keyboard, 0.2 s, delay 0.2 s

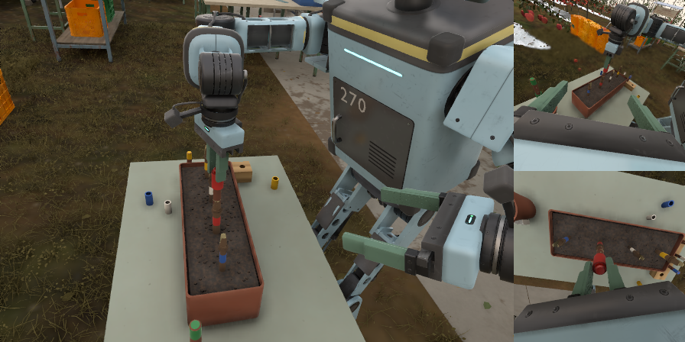R -48 411 550, -1 100 -1, -57 0 82, 24. L 179 287 309, -72 35 60, 63 -1 77, 110. Base. Camera 706, 5 59 81, 100 -9 0

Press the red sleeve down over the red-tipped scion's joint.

R> a1 f21 x11
